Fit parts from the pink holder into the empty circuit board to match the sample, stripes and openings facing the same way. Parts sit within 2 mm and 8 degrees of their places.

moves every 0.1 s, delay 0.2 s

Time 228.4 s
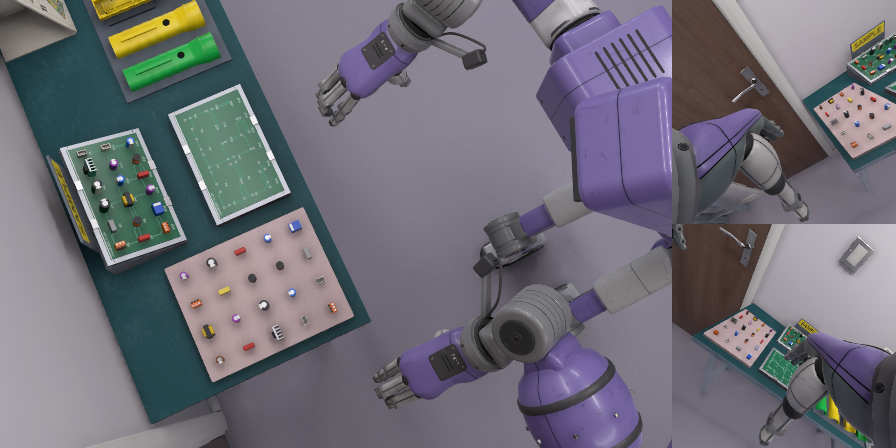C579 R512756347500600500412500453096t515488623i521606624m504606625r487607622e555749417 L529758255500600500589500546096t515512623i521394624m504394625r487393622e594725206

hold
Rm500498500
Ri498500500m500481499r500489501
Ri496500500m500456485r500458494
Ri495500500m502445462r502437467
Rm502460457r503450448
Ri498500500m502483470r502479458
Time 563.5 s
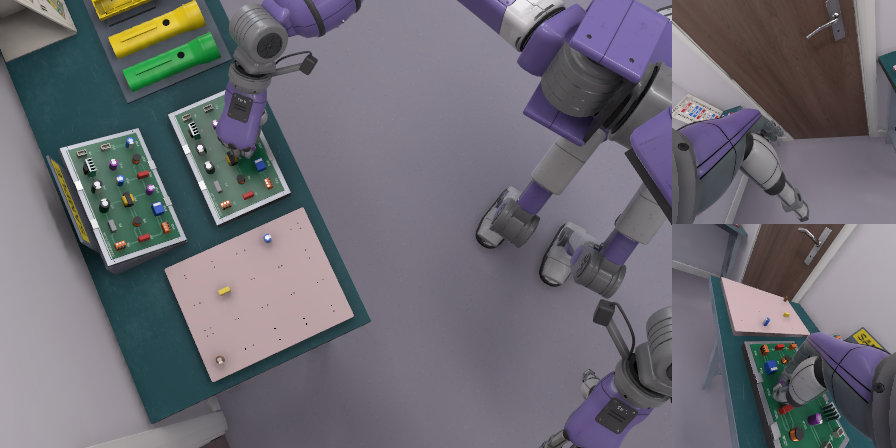C579 R465807346498600496465496407001t515535625i516558626m507543569r490541561e534755410 L578757237501600500553500585096t515512623i521394624m504394625r487393622e649745227

Rt500498500i500502500
Rt500498500i500502500
R500500500t500497500i500503500
R500497500t500494499i499507499m500500502r500500502
R500493500t500496499i499505499r500499504
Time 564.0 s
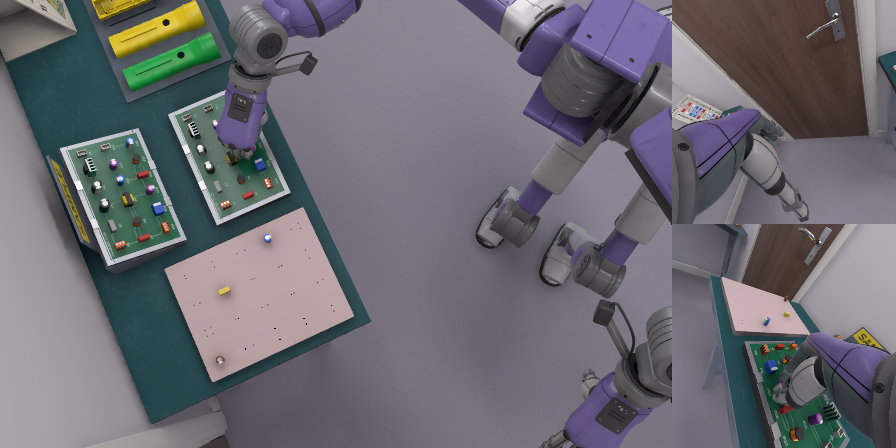C579 R465807346498600496465496407004t515532625i516560627m507543569r490541561e534755410 L578757237501600500553500585096t515512623i521394624m504394625r487393622e649745227

R500486499t500498499i499503499m500499503r500499504
R501482495t500501500m500500502
R504485481t500501500i500499500m500500502r500500502
R507492466m499501502
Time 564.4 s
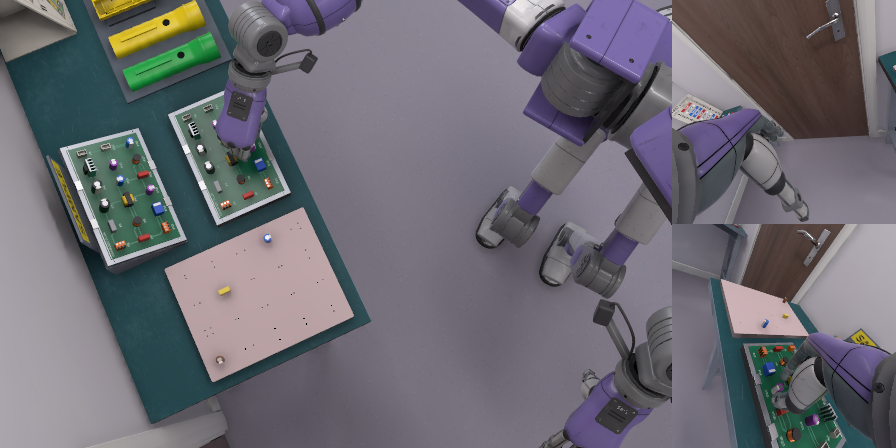C579 R465804345498600496465496407011t515528624i515565626m507543571r490540564e534754410 L578757237501600500553500585096t515512623i521394624m504394625r487393622e649745227

R510496450500499500500
R511499442
R512500440m500500501
R512501443499499500500
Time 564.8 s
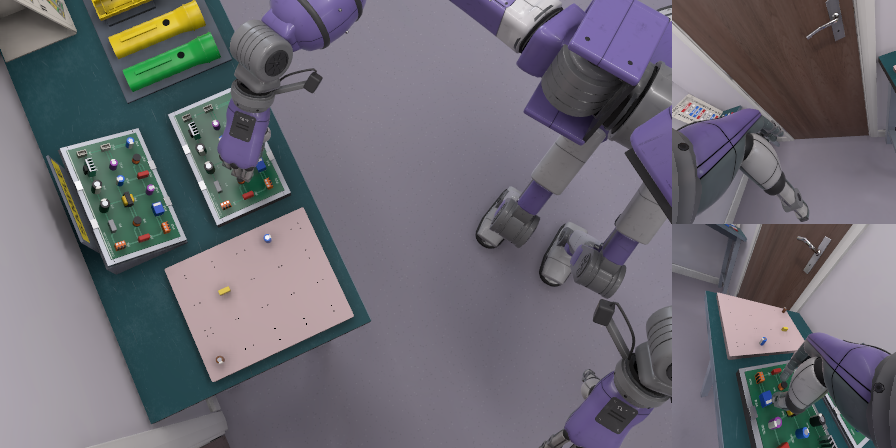C579 R468800332498600496465496406010t515529624i515565626m506543573r490540566e529751406 L578757237501600500553500585096t515512623i521394624m504394625r487393622e649745227

R509505457
R506510473
R503516487
R501520496
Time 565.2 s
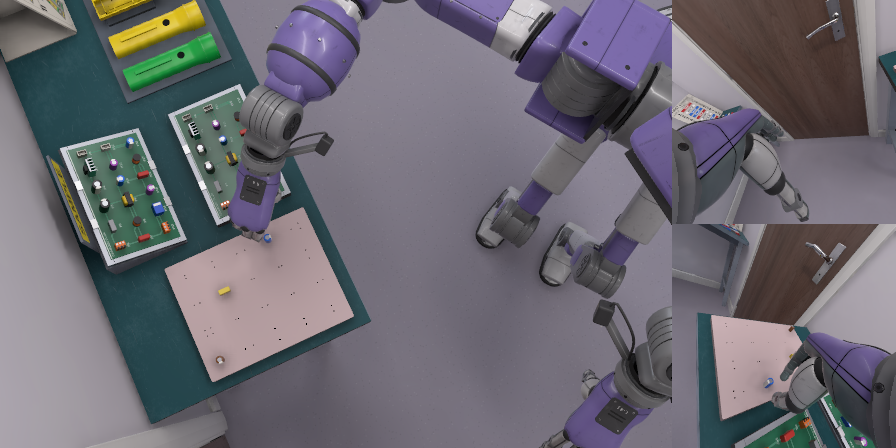C579 R472801308499600496466496406010t515529624i515565626m506543574r490540566e520748394 L578757237501600500553500585096t515512623i521394624m504394625r487393622e649745227

R499516501
R500510501
R500505500
R500503500
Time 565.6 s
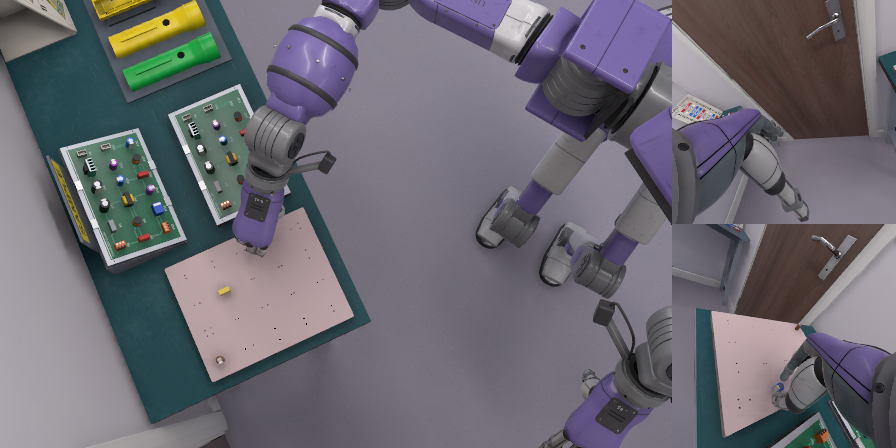C579 R473808306499600496466496406010t515529624i515565626m506543574r490540566e519748393 L578757237501600500553500585096t515512623i521394624m504394625r487393622e649745227

hold
hold
Rt500503500i500497500
Rt500505500i500494500
hold
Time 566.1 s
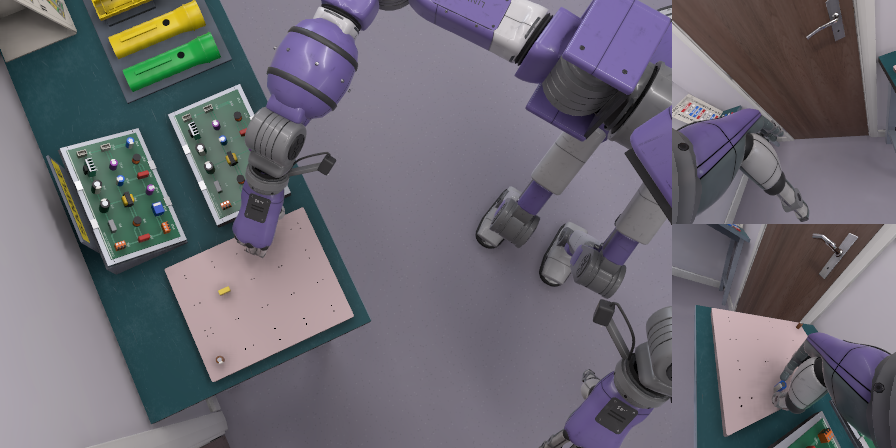C579 R473809306499600496466495406010t515529624i515564626m506543574r490540566e519748393 L578757237501600500553500585096t515512623i521394624m504394625r487393622e649745227

Rt500504500i501494500
Rt500504500i501494500
Rt500501499i500498499
Rt500504499i500495498m500500498r500500498
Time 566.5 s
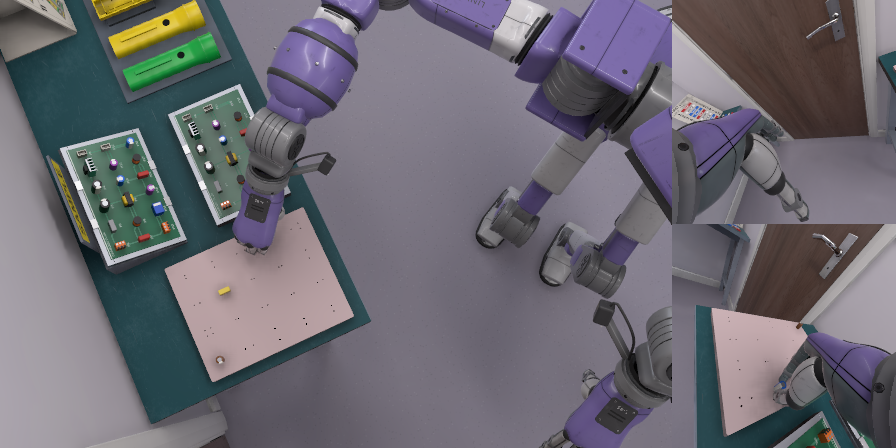C579 R473809306499600496466495406003t515533625i516559626m506543574r490540566e519748393 L578757237501600500553500585096t515512623i521394624m504394625r487393622e649745227

Rm500500497r500500497
Rt501506499i501495499m500500497
R500501500m500500497r500500497
hold
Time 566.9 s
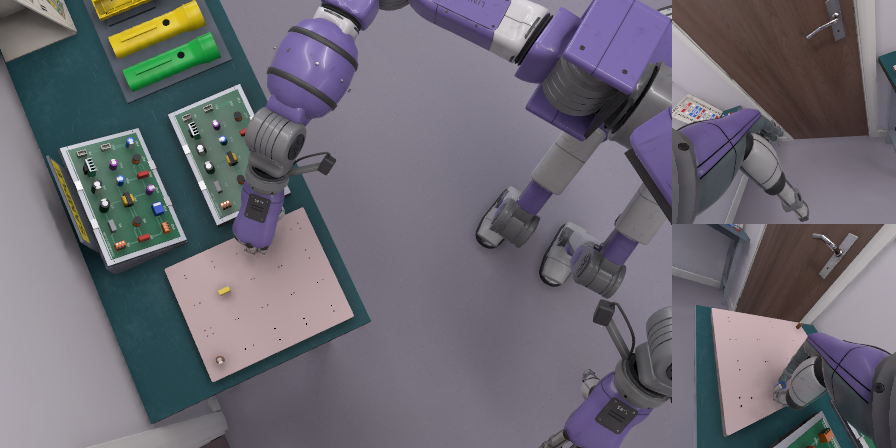C579 R473809306499600496466495406002t515533625i516557626m506544572r490540564e519748393 L578757237501600500553500585096t515512623i521394624m504394625r487393622e649745227

R500496500m500500497r500501498
R500489500
R500479501500501500500
R499473503500502500500
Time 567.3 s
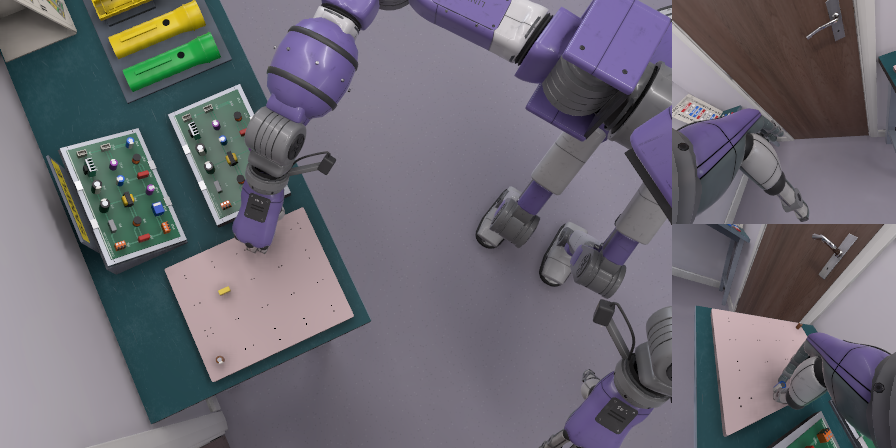C579 R473808306499600496466495406002t515534625i516558626m506544569r490541561e519748393 L578757237501600500553500585096t515512623i521394624m504394625r487393622e649745227

R497479509500507500500
R496489515500512500500e508505512 Le500501500
R494497521500516500500e510507514
R493499523500518500500
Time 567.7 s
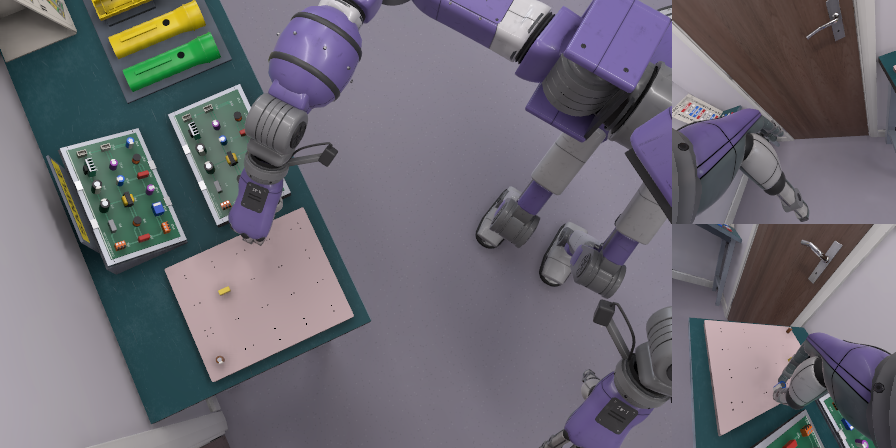C579 R472799309498600496460495409002t515534625i516558626m506544568r490541561e521748395 L578757237501600500553500585096t515512623i521394624m504394625r487393622e649745227

R493501525501519500500
R493500525500519500500
R493500525500519500500
R493500525500519500500
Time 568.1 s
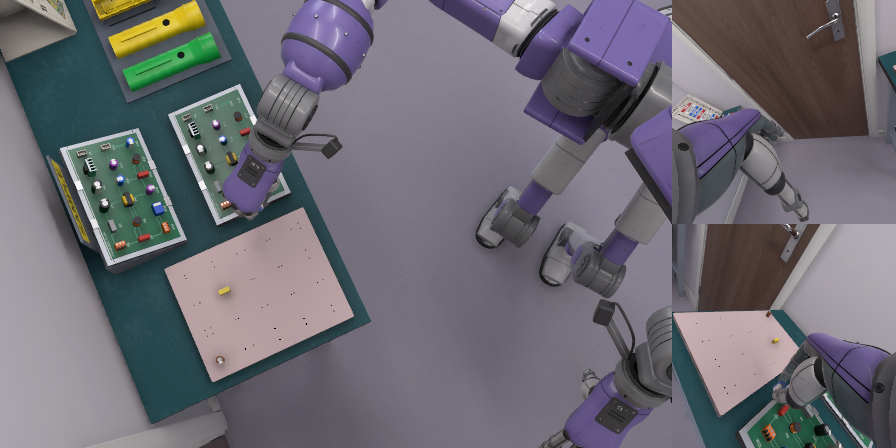C579 R469799319497600497437496422002t515534625i516558626m506544568r490541561e525750402 L578757237501600500553500585096t515512623i521394624m504394625r487393622e649745227

R493500524501519500500
R493500525500519500500e510505510
R493500525500519500500e509505509
R493500524500519500500e507502507
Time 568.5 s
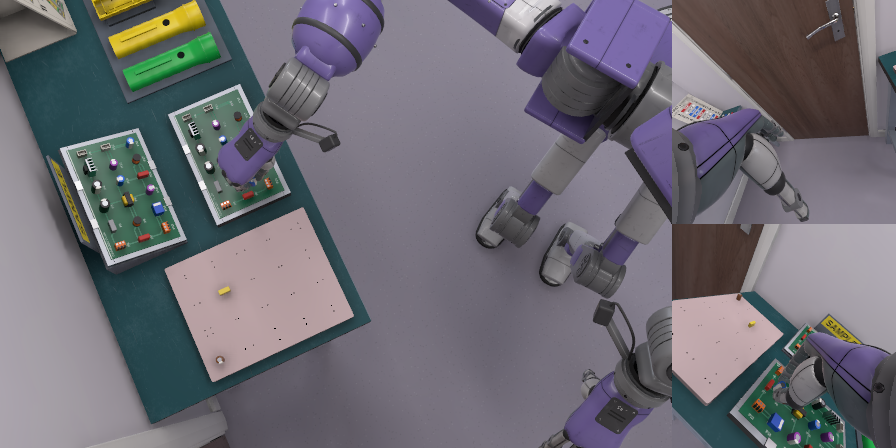C579 R466799331496600497416495446002t515534625i516558626m506544568r490541561e531751408 L578757237501600500553500585096t515512623i521394624m504394625r487393622e649745227

R493500524501519500500e505503504
R493500524501519500500e505502505
R493500525500519500500e504502503
R493501525500519500500
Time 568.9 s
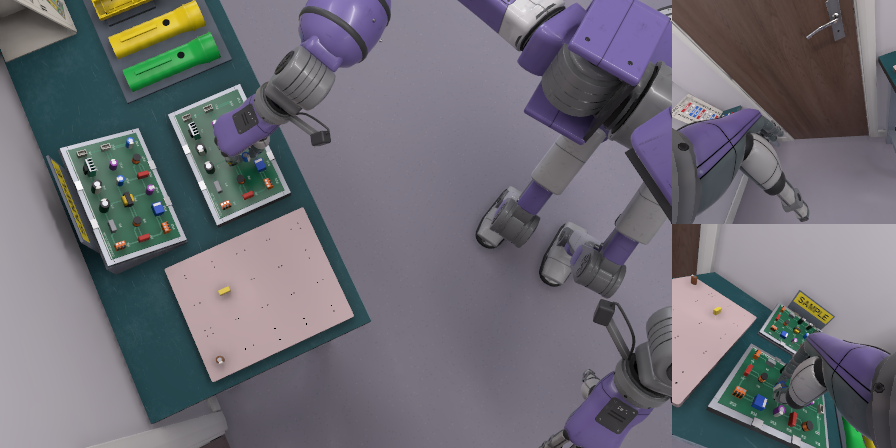C579 R463799340496600498405496468002t515534625i516558626m506544568r490541561e533752410 L578757237501600500553500585096t515512623i521394624m504394625r487393622e649745227

R492500524500519500500
R493500525501519500500
R493500525501519500500
R493500525500519500500
